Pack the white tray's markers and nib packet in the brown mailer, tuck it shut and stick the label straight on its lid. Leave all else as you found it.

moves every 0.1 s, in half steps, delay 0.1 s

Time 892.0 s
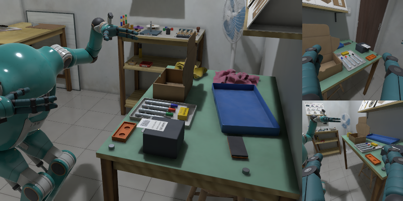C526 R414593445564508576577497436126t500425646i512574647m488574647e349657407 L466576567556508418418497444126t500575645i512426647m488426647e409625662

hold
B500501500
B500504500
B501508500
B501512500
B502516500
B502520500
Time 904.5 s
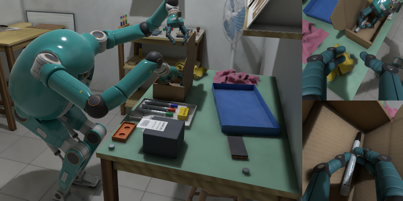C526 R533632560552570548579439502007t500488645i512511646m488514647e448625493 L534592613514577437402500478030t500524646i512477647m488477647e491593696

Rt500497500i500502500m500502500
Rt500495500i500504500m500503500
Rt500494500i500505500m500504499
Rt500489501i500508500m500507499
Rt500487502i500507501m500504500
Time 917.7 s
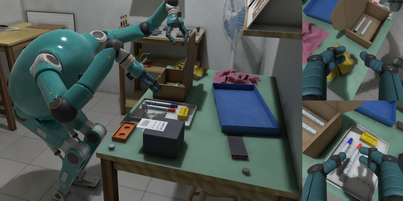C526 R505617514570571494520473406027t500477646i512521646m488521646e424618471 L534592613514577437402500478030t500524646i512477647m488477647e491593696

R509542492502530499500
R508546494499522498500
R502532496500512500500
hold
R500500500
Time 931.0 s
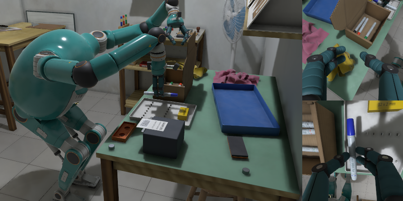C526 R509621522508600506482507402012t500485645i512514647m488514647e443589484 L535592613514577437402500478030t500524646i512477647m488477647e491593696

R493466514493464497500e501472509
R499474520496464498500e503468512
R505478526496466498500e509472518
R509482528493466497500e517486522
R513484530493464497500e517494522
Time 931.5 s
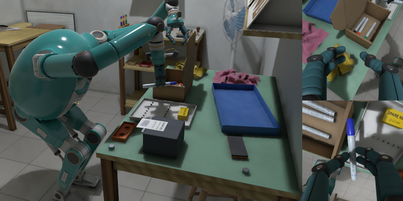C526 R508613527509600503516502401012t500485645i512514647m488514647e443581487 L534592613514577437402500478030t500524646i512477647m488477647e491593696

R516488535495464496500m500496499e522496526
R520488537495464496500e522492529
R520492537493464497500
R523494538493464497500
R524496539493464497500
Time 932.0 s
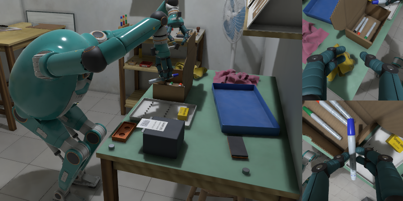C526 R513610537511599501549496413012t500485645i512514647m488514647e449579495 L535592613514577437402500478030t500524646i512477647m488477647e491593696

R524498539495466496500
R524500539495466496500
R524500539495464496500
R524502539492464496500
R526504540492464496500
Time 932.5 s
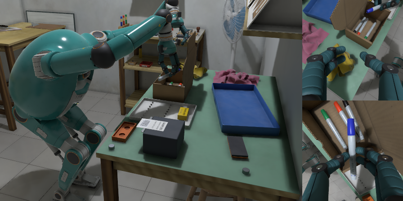C526 R521610549514599500577489437012t500485645i512514647m488514647e457578507 L535592613514577437402500478030t500524646i512477647m488477647e491593696

R528506542495464496500
R526508540495464496500
R526506540493464497500
R525506538493468497500
R515504523496480498500
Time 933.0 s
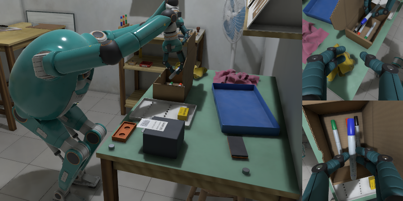C526 R528612560517599500593484467012t500485645i512514647m488514647e462578518 L535592613514577437402500478030t500524646i512477647m488477647e491593696

R504500507
hold
hold
R501532497e497510485
R501562494
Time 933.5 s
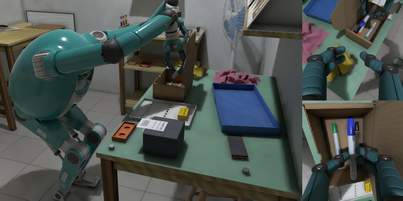C526 R529614561518598500594483470012t500485645i512514647m488514647e462579518 L534592613514577437402500478030t500524646i512477647m488477647e491593696

R501574494
R501570497
R500554500
R500534500
R500514500
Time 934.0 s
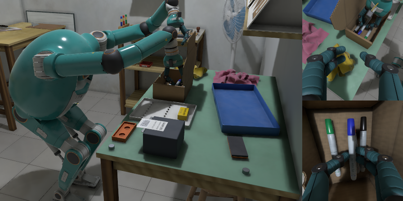C526 R529630560517598500594483470012t500485645i512514647m488514647e462588514 L535592613514577437402500478030t500524646i512477647m488477647e491593696

hold
hold
hold
R500502500t500501499i500498499m500498499
Rt500500501i500499500m500499500
Rt500498500i500502500m500502500
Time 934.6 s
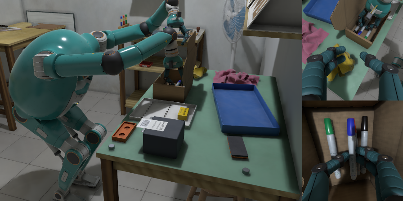C526 R529631560517598500594483470012t500485645i512514646m488514647e462588513 L535592613514577437402500478030t500524646i512477647m488477647e491593696

Rt500498500i500504500m500503500
Rt500496499i500505500m500505500
Rt500494500i500506500m500507500
Ri500505500
hold
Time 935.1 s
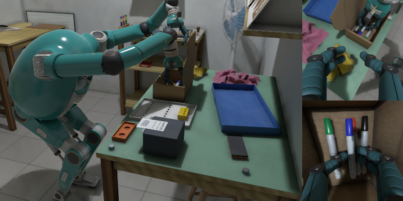C526 R529631560517598500594484470021t500480645i512518646m488518647e462588513 L535592613514577437402500478030t500524646i512477647m488477647e491593696

hold
hold
R500496500
R500490500
R500466500
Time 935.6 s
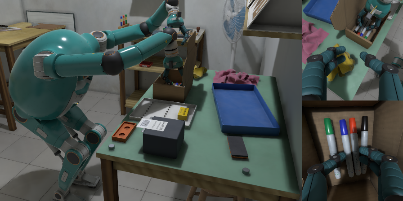C526 R529631560517598500594484470027t500478645i512521646m488522647e462588514 L535592613514577437402500478030t500524646i512477647m488477647e491593696

R499430498
R492416484503506498500
R480432456507516493500e473464456
R474458431509524489500
R469478420509528489500
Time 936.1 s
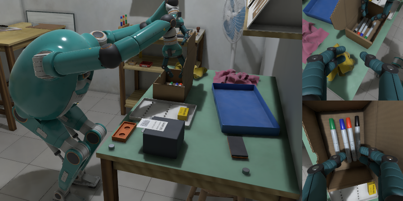C526 R527615555520598501592482464027t500477645i512521646m488522647e459580511 L535592613514577437402500478030t500524646i512477647m488477647e491593696

R468490416511530488500
R468494416510532486500
R470496419510532486500
R475500426511530488500
R483506430511530488500
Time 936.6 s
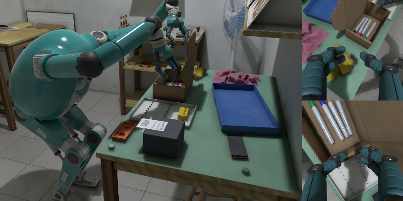C526 R519611533533594503574475438027t500477645i512521646m488522647e445582488 L535592613514577437402500479030t500524646i512477647m488477647e491593696

R489508436510530486500e447508453
R492512441510530486500e449504459
R496514443510530486500e452508464
R498516446512530485500e459514470
R499518448513530487500
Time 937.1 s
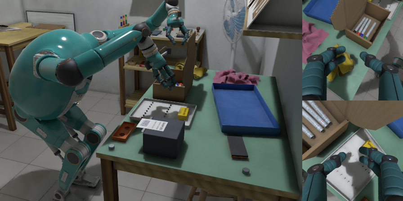C526 R516614514547588500547475416027t500477645i512521646m488522647e428586474 L534592613514577437402500479030t500524646i512477647m488477647e491593696

R502514453511530488500
R504510459510530486500
R507508467510530486500
R510506472510532486500
R513502480510532486500
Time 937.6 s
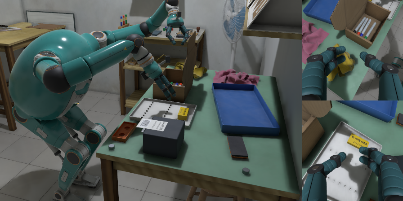C526 R517617503556582495521480404027t500477645i512521646m488522647e422588470 L534592613514577437402500478030t500524646i512477647m488477647e491593696

R517496486510530486500
R519492492510530486500
R518492495510530486500
R514494496507524488500
hold
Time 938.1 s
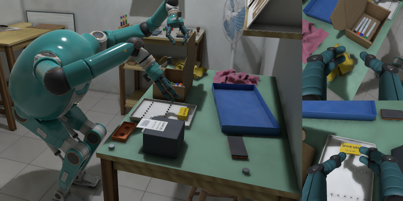C526 R521616499564576485489489401027t500477645i512521646m488522647e423590470 L535592613514577437402500478030t500524646i512477647m488477647e491593696

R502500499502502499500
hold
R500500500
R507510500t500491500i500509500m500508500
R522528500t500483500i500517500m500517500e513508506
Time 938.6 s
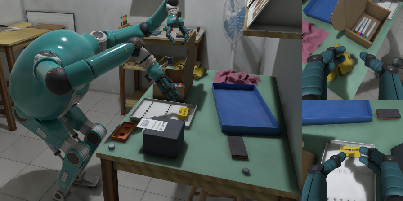C526 R522615499565574483484491402027t500477645i512521646m488522647e423590470 L535592613514577437402500478030t500524646i512477647m488477647e491593696

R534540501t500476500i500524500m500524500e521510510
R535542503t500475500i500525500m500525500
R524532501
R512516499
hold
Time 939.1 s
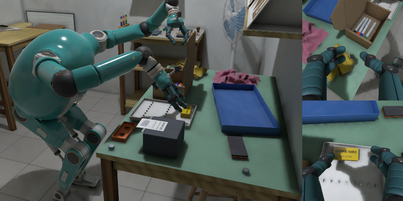C526 R530624499564575483484491402083t500449646i512549647m488549647e428594472 L535592613514577437402500478030t500524646i512477647m488477647e491593696

hold
hold
R506504513
R509510525500498500500
R512514526
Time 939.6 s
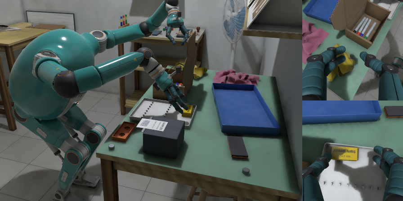C526 R531626502565574483485491402090t500446646i512552647m488552647e430595474 L535592613514577437402500478030t500524646i512477647m488477647e491593696

R512516518500498500500
R513518508
R511520502
R511520498
R509518496
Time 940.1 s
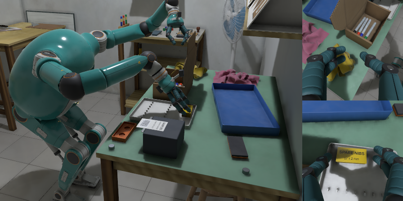C526 R534630504565574484486491401090t500446646i512552647m488552647e433597475 L535592613514577437402500478030t500524646i512477647m488477647e491593696

R508510497
hold
hold
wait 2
R501500504t500507500i500496500m500496500
R503500508t500515500i500488500m500489500
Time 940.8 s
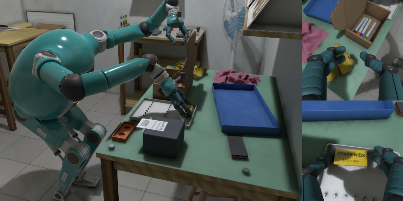C526 R535632504565574484486491401089t500446646i512552647m488552647e434598475 L535592613514577437402500478030t500524646i512477647m488477647e491593696

Rt500513500m500489500
Ri500489500m500489500
Ri500495500m500495500
Rt500492500i500499500m500499500
Rt500496500i500499500m500498500
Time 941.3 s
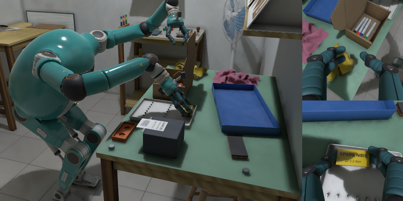C526 R536632505565574484486491401066t500458646i512540647m488542647e434598476 L535592613514577437402500478030t500524646i512477647m488477647e491593696

R500502500498498501500t500499500i500497500m500496500
Rt500507499i500493499m500491499
R500498500500500500500
R500492500t500501500i500499500m500499500
R496482501t500503500i500499500m500497500
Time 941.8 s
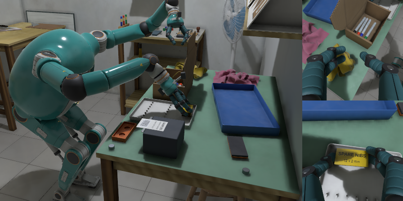C526 R536632505565574484486491401063t500457645i512534646m488539647e434598476 L535592613514577437402500478030t500524646i512477647m488477647e491593696

R478468495t500505499i500499500m500495499
R458456494t500506500i500498500
R437450506500502500500t500507500i500496500m500492499e462464479
R427446524t500507500
R438448551500504500500i500497500m500491500
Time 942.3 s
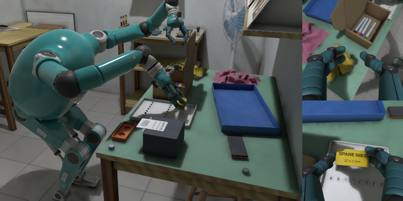C526 R525621506565574483486490402061t500458646i512532646m488540646e427591472 L535592613514577437402500479030t500524646i512477647m488477647e491593696

R459454575m500492500
R482462593501504502500t500504500i500501500m500493500
R499470599501504502500t500503499m500494499
R512480602t500502499i500502500e574482564
R522490603500502500500t500502500m500495500e571482571
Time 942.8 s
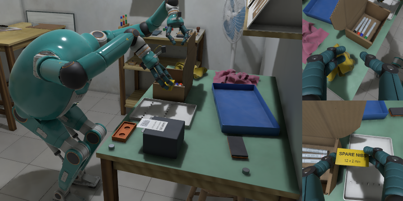C526 R517611525565574482483491402061t500458646i512531646m488540647e436587479 L535592613514577437402500478030t500524646i512477647m488477647e491593696

R531500602500504500500m500495500e571488578
R538508597t500505500m500493500e566496581
R540508596t500507500i500498500m500492499e560500583
R537508588500502500500m500491499e551496581
R522504555
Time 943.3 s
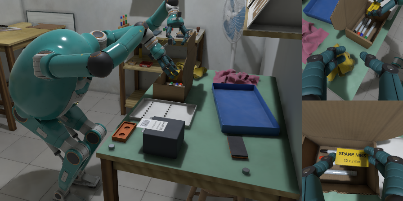C526 R526611552564575480481491402061t500457646i512532646m488539647e455585500 L535592613514577437402500478030t500524646i512477647m488477647e491593696

R508502519m500493499
Rt500504499i500501500m500494499
Rt500503499i500502500
R500504500t500502500m500495500
R500526500t500502500i500502500
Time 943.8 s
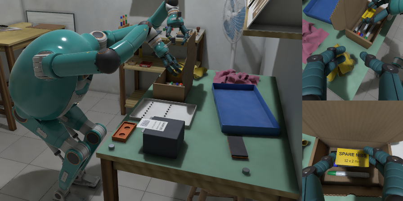C526 R529612559563575480480491403061t500458645i512531646m488540647e458584507 L534592613514577437402500478030t500524646i512477647m488477647e491593696

R501552497t500503500m500494500
R501566497t500506500i500499500m500492499
R502564499t500507500i500498500
R500548500t500508500i500497500m500491499
R498532501t500507499i500498500m500492499
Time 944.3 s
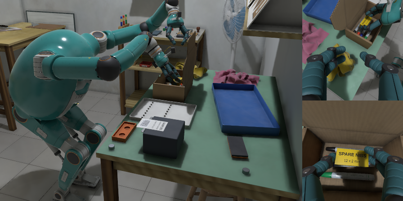C526 R529626559563575480480491403061t500458646i512531646m488540647e459593505 L535592613514577437402500478030t500524646i512477647m488477647e491593696

R498516501t500505499i500499500m500493499e499502498
Rt500503499i500501500m500494499
R500500500t500502500i500502500m500494500
Rt500502500i500503500m500495500
Rt500502500
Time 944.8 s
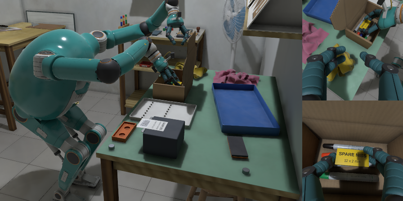C526 R529629559564574480480491403061t500458645i512531646m488540647e459593505 L534592613514577437402500478030t500524646i512477647m488477647e491593696

Rt500502500m500497500
Rt500501500i500499500m500499500
Rt500499500i500499500m500501500
Rt500498500i500501500m500502500
Rt500496500i500503500m500503500
Rt500495500i500505500m500504500
Rt500494500i500515500m500507500
Rt500497500m500505500
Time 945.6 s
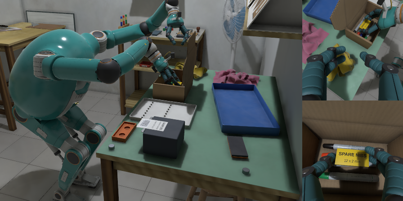C526 R529629559563575480480491403070t500453645i512535646m488544647e459593505 L535592613514577437402500478030t500524646i512477647m488477647e491593696

hold
Ri500505500
hold
R500494500
R500482500
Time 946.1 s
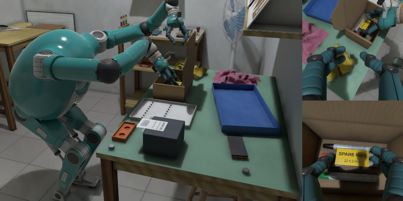C526 R529629559563575480480491403080t500451645i512548646m488548647e459593505 L535592613514577437402500478030t500524646i512477647m488477647e491593696

R499444498500498500500
R493410497500496500500
R471410493498484501500e480450480 Le502500499
R455434487498474504500
R466464489498482504500
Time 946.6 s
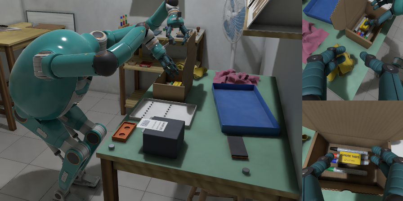C526 R525611558565575485488490401080t500451645i512548646m488548647e457585503 L535592613514577437402500479030t500524646i512477647m488477647e491593696

R488488496499494503500
hold
hold
R493486476499486503500t500505500i500495500m500496500 L511494491502506499500
R484470451499470506500t500513500i500488500m500488500 L519488482504512499500
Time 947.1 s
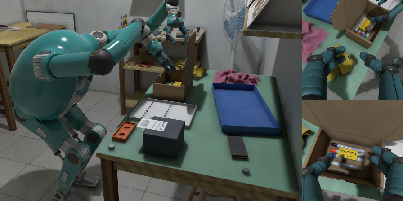C526 R522608557564576489496489401080t500451645i512548646m488548647e454583499 L535592613514577437402500479030t500524646i512477647m488477647e491593696

R479464439499466506500i500488500 L522486476506514498500
R480464441499466506500t500510500i500488500m500488500 L523486477508514497500
R482462444497466507500t500511500i500488500m500488500e448490450 L524486479506514498500
R481462443497466507500t500511500i500488500m500488500 L524484479505512497500
R482462444499466506500t500508500i500493500m500493500 L523486480505512497500
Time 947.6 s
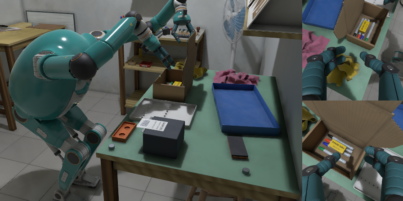C526 R516596540560580509531488406044t500469646i512530647m488530647e438581482 L542587606506580440400503494030t500524646i512477647m488477647e498589681

R487468444497466507500t500506499i500495499m500495499 L523486480508514497500
R495470448497466507500t500503500i500497500m500496500 L524486479508514497500
R500472450497466507500t500505499i500496499m500495499 L523486477506512498500
R507474452496466505500t500513496i500490498m500490497 L523488477506512498500
R513476455496466505500t500502500i500499500m500498500 L521490474507514496500
